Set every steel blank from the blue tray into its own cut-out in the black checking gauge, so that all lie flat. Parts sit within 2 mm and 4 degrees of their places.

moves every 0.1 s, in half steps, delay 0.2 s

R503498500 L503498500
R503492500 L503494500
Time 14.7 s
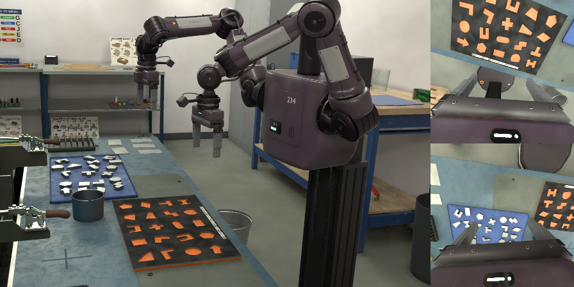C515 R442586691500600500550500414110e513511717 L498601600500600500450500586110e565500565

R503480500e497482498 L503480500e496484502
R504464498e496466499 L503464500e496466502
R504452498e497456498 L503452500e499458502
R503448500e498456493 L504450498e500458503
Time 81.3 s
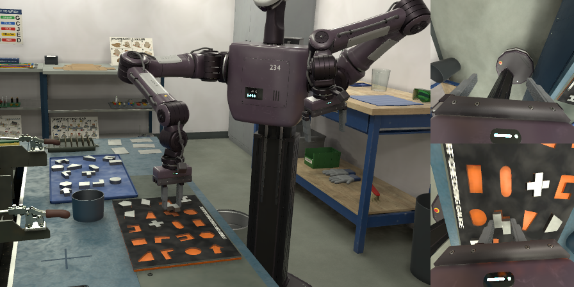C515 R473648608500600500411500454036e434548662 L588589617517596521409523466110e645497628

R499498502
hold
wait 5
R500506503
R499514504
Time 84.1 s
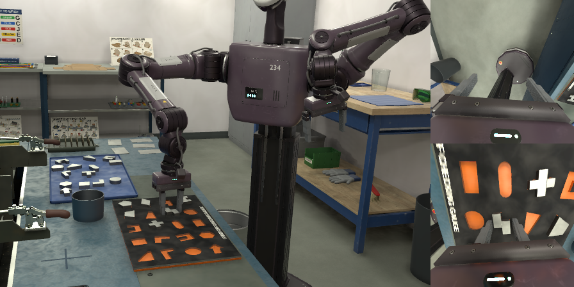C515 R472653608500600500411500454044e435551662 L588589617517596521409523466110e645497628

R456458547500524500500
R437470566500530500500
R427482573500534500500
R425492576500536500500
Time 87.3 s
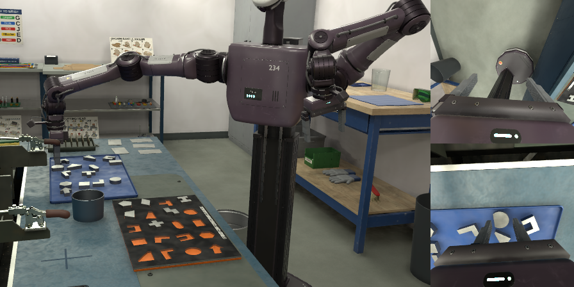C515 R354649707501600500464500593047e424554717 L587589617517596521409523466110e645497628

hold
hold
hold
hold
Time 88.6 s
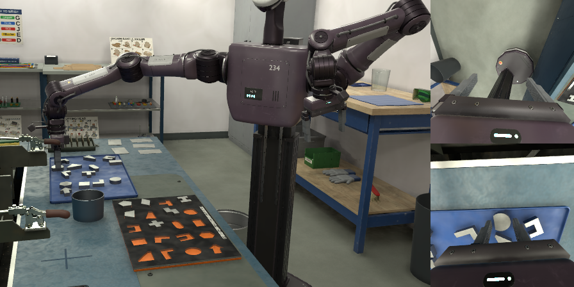C515 R355652707500600500464500593047e424555717 L587589617517596521409523466110e644497628

R503498502
R504498501500500500460
hold
hold
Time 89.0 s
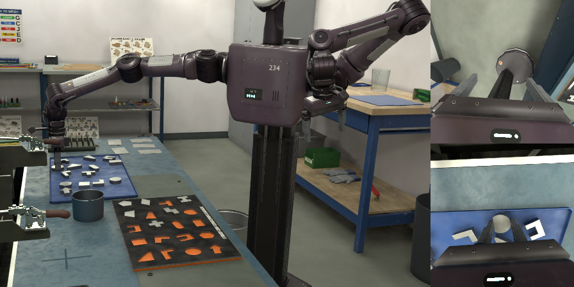C515 R354654707500600500464500593038e424555717 L587589617517596521409523466110e645497628

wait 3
R503482500
R508464499
R531450498
R556446494
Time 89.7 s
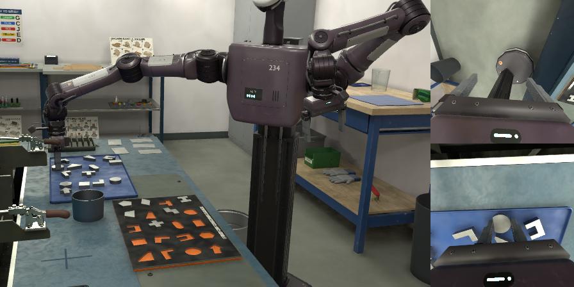C515 R354652706500600500464500593038e424554718 L587589617517596521409523466110e644497628

R581460485500494500500
R595482475500486500500e537494574
R597496462498476499500e529500558
R594500450500470497500e520500534
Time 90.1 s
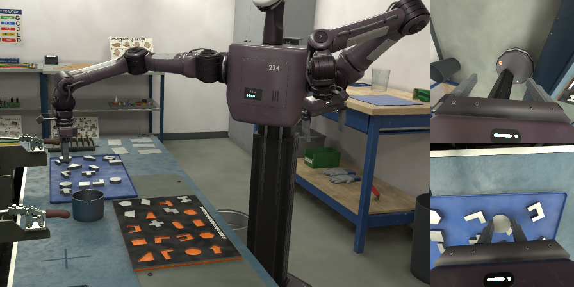C515 R365643705499600500462499593038e429549735 L587589617517596521409523466110e645497628

R584500445501470498500e508500516
R576498444498470499500
R575498441498468499500
R578498441500468500500
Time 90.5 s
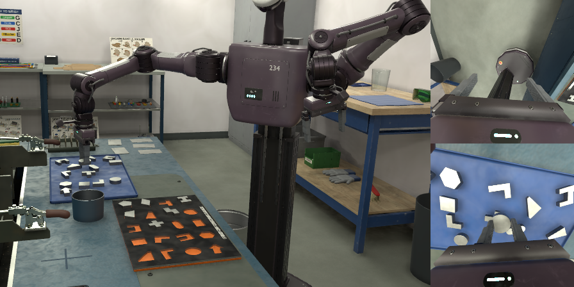C515 R387643693499600501442499582038e434549745 L587589617517596521409523466110e644497628

R582498436500466500500
R582496431498466499500
R582496431498466499500
R584498432500466500500
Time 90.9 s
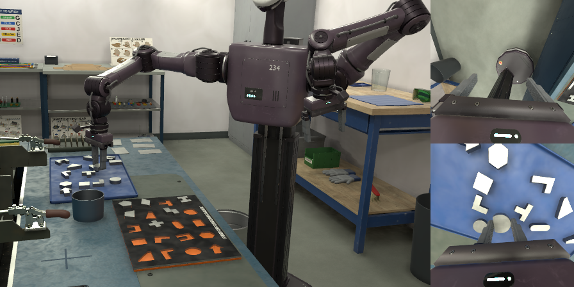C515 R402643682499600500426499567038e433549743 L587589617517596521409523466110e644497628

R584498432500466500500
R584498432501464498500
R584498432501464498500
R583496434500466500500
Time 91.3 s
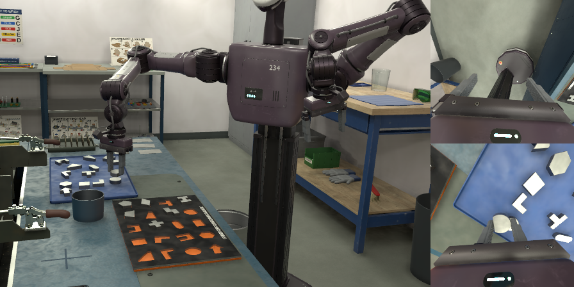C515 R420643666499600500411499545038e429549735 L587589617517596521409523466110e644497628

R583496434498466499500
R584498432498466499500e479504410
R584498432500466500500e484498399
R582496431499466502500e493502394
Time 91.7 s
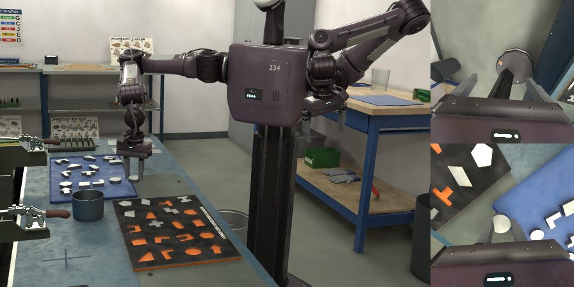C515 R439643652500600500402500519038e424551719 L587589617517596521409523466110e644497628

R584498432500464500500
R584498432498464499500e510498391
R584496432498466499500e519484385
R583498434500466500500e529476385
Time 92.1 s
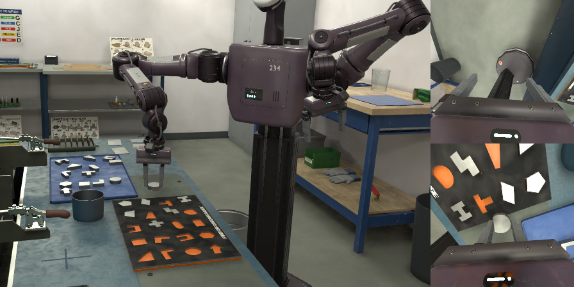C515 R459643634500600500401500489038e423551690 L588589617517596521409523466110e644497628

R580500435500466500500e541486389
R579504436498466499500e547496401
R569510446498472499500
R551514461500478500500
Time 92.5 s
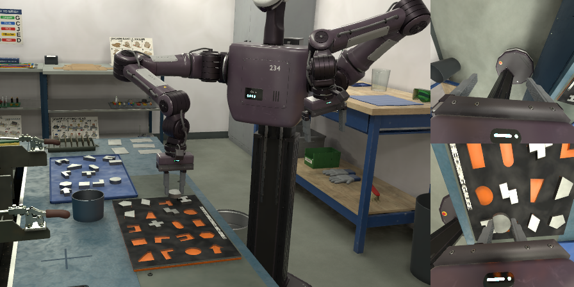C515 R478643620500600500407500463038e432548667 L588589617517596521409523466110e644497628

R528518478500488500500
R510518493498496499500
R502512501
hold
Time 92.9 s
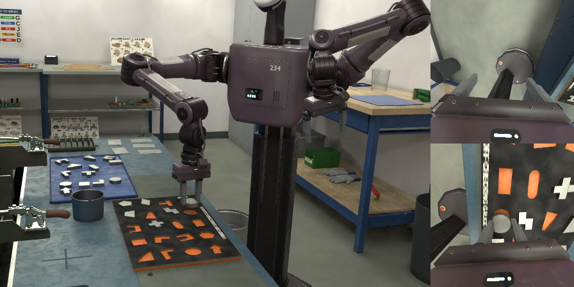C515 R487647612500600501413500451038e437550658 L588589617517596521409523466110e645497628

R499498502
hold
hold
hold
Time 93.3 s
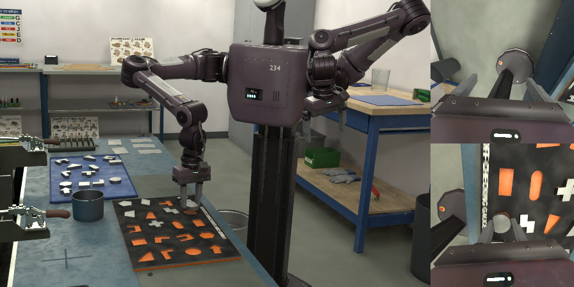C515 R487649612500600500413500451038e437551658 L588589617517596521409523466110e645497628

hold
R498498503
hold
hold
hold
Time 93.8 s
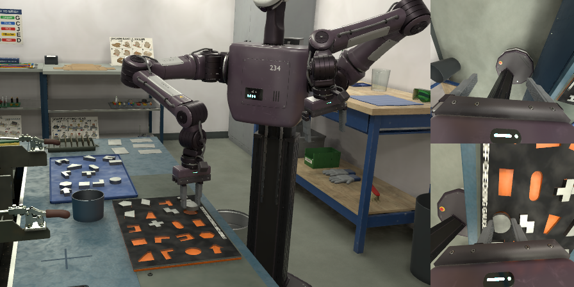C515 R487649612500600500413500451038e437551658 L588589617517596521409523466110e645497628

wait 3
R499506504
R499514504
R498514503
R499510502
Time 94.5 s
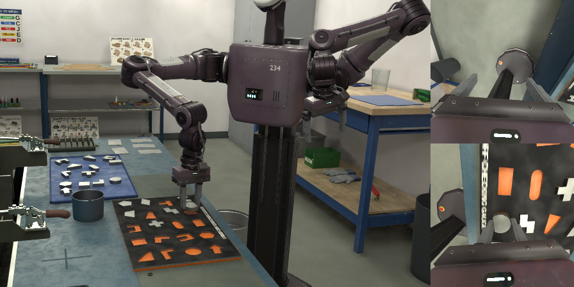C515 R487650613500600500413500451038e437551658 L588589617517596521409523466110e645497628

R500510503
R500510503
hold
hold
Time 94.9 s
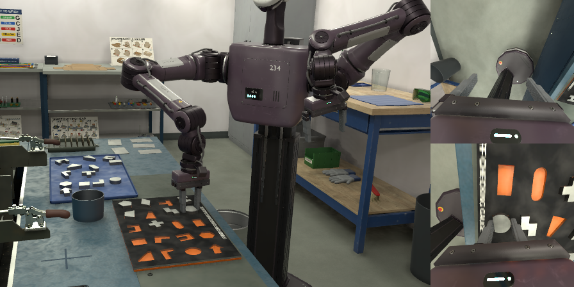C515 R487653613500600500413500451038e437553658 L588589617517596521409523466110e645497628

hold
R499498502
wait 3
R502500501500500500510
R502500501500500500507
hold
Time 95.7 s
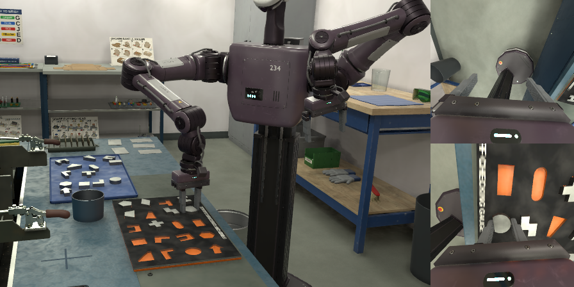C515 R487653613500600500413500451038e437553658 L588589617517596521409523466110e645497628

hold
R499498502
hold
hold
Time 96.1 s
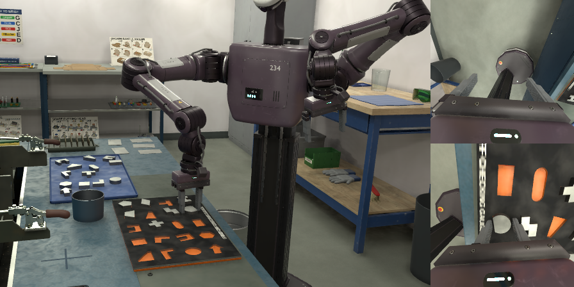C515 R487653612500600500413500451045e438553658 L588589617517596521409523466110e645497628

hold
hold
R500484503
R494468508499502502500
R473460530499512502500
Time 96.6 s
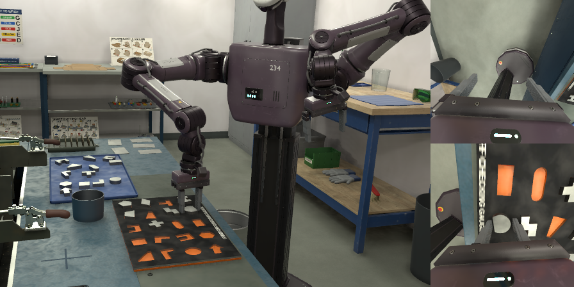C515 R487652613500600500413500451045e437553658 L588589617517596521409523466110e645497628

R451460553500526500500
R434470570500534500500
R423484578500536500497
R421494581501538498500
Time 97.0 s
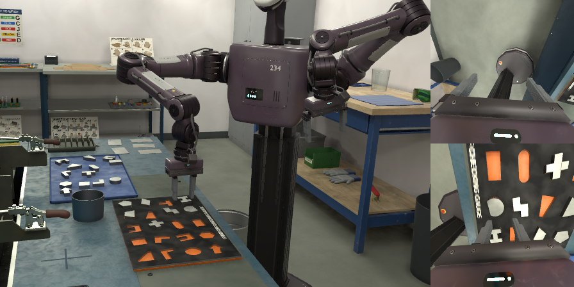C515 R479644620500600500407500463045e432549667 L588589617517596521409523466110e645497628

R424496581501538498500
R425498582502538501500
R427500583502538501500
R429500587500536500500
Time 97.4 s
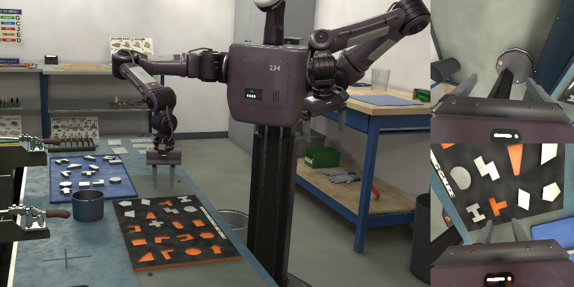C515 R459643640500600500400500495042e422549698 L588589617517596521409523466110e644497628

R431498588500536500497
R434498590502538501500
R438500591502538501500
R443500595499536502500e551508609
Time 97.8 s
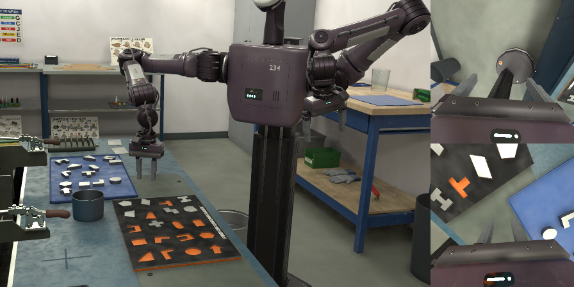C515 R443643659500600500403500524039e426550726 L588589617517596521409523466110e644497628

R446498597499536502500e557506601
R451498598500538500500e556488586
R451500601502538501500e555466570 Le496496499
R453498602502538501500
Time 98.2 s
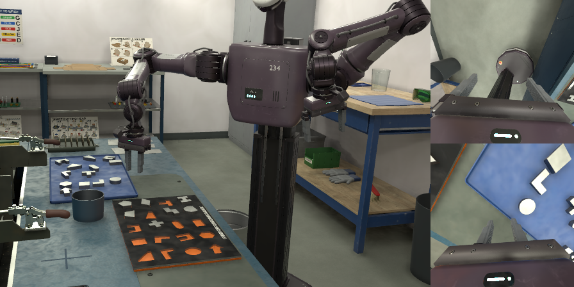C515 R431643680500600499414501550039e438550749 L587589617517596521409523466110e644497628

R456498601500538500500
R457498603500538500500
R462498603502536501500
R460500602502536501500e550496534
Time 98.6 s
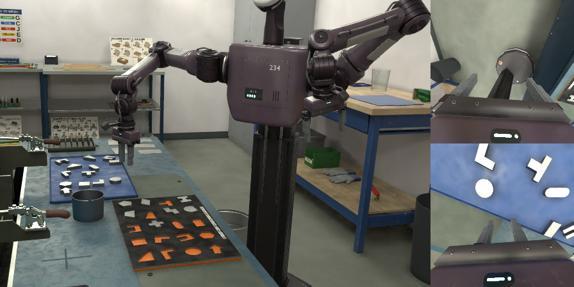C515 R420643702500600500432500573039e451544762 L587589617517596521409523466110e644497628

R460504602500538500500
R464508597500536500500
R469514586500530500500
R479522556500520503500e510508507
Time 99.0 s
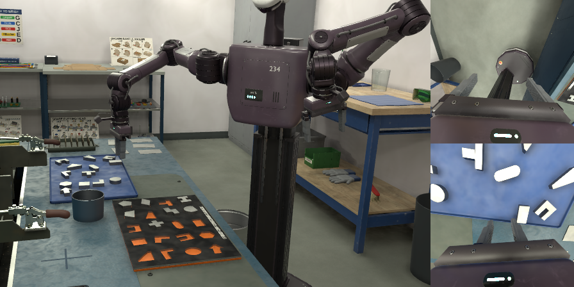C515 R412644722500600500452500588039e459544768 L587589617517596521409523466110e644498629

R491526526500510503500e498514499
R500518507500504500500e496508499 Le501504498
R503504502
hold
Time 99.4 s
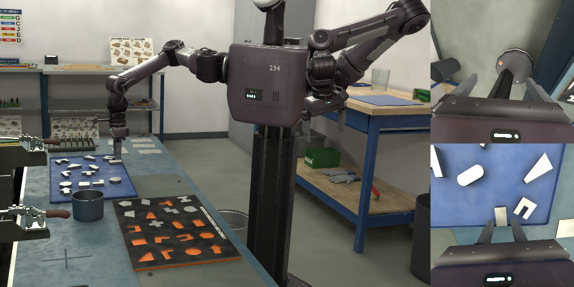C515 R407649732500600500464500593039e461545769 L587589617517596521409523466110e644498628

hold
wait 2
R503498500
hold
R503498500
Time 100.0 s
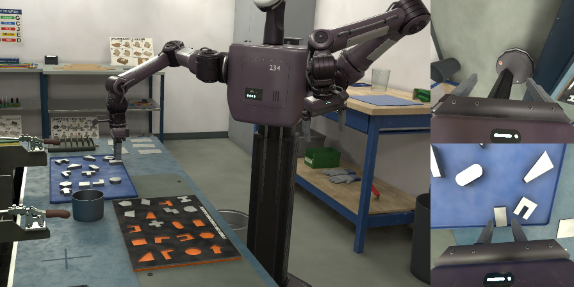C515 R407649732500600500464500593039e461545769 L587589617517596521409523466110e644497628

hold
hold
R503508500
R501516498
R503518500
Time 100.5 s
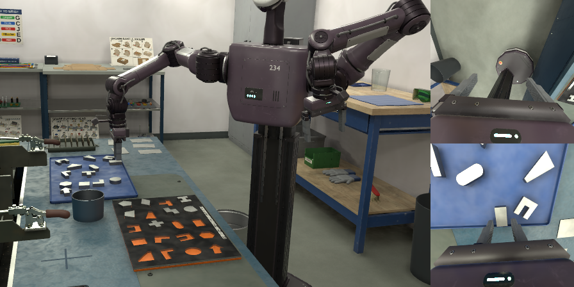C515 R407649732500600500464500593039e461545769 L587589617517596521409523466110e644497628

R502514501500500500461
R502508501
R503502500
hold
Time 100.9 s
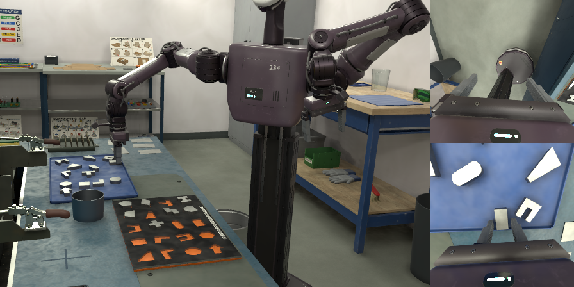C515 R407653732500600500464500593039e459546768 L587589617517596521409523466110e644497628

hold
hold
hold
R502482501
R505464494499498502500
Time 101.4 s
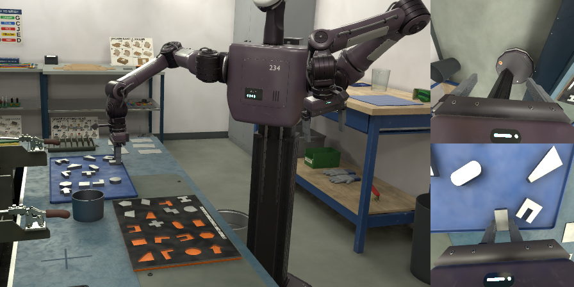C515 R407653732500600500464500593027e459546768 L587589617517596521409523466110e644497628

R516456467500490503500e508492503
R528456438502480501500e494498495
R535466414500472500500
R541482403498470499500
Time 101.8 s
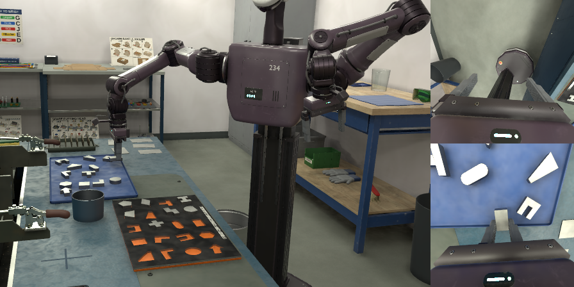C515 R410646727499600500459500591027e460544769 L587589617517596521409523466110e644497628

R543492400500470500500
R544496399500470500500e447514464
R546496400498470499500e445520457
R544496399498470499500
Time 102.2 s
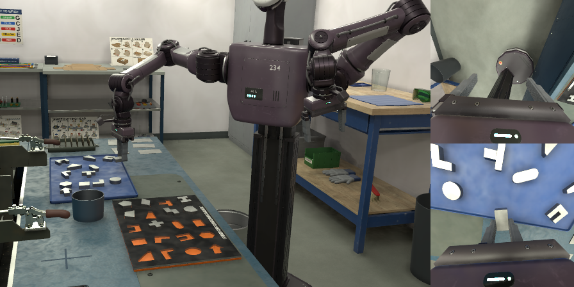C515 R417643708500600500442500581027e454544765 L587589617517596521409523466110e644497628

R547498401500470500500
R549498402500470500500
R552498404500470500500
R554496406500470500500
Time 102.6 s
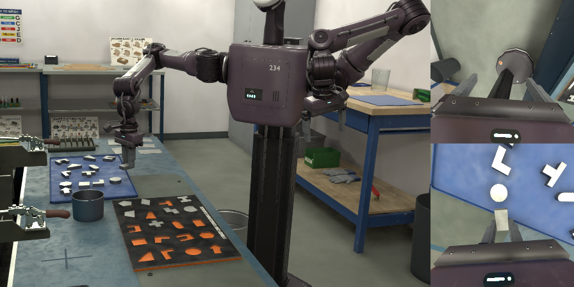C515 R427643686500600500425500566027e441547753 L587589617517596521409523466110e644497628

R557496405497472500500
R560498408497472500500
R562498409500470500500
R562496409500470500500e471510380
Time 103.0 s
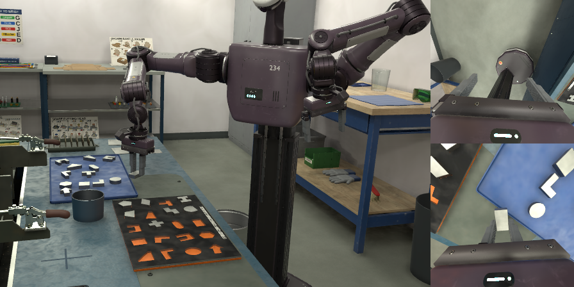C515 R441643662500600500411500545027e426550727 L587589617517596521409523466110e644497628

R563496410500470500500e482504378
R565496414500470500500e494504379
R568498413498470499500e506504380
R570498415497470500500e517492379
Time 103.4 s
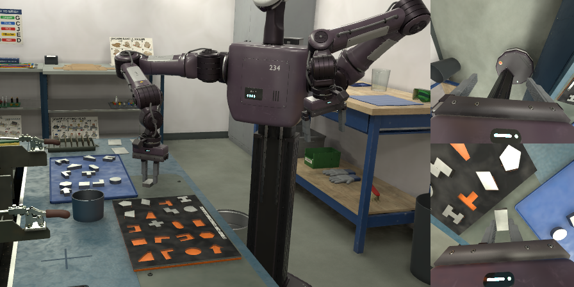C515 R453643644500600500403500526027e422552707 L587589617517596521409523466110e644497628

R568498416499470502500e526474376
R568496416500470500500e539478382
R570496415498470499500e545488394
R571498416498470499500
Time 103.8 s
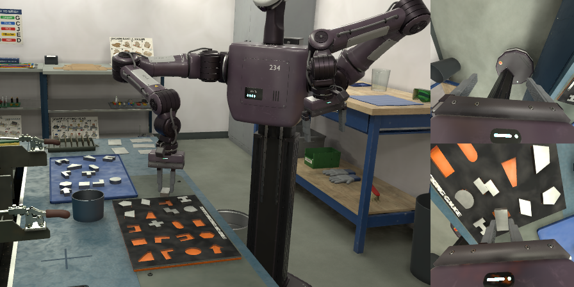C515 R470643623500600500400500500027e428549673 L588589617517596521409523466110e644497628

R570502417498470499500
R568506421500472500500e564496413
R557508432499476502500e567486425
R543512447497480500500e557490445
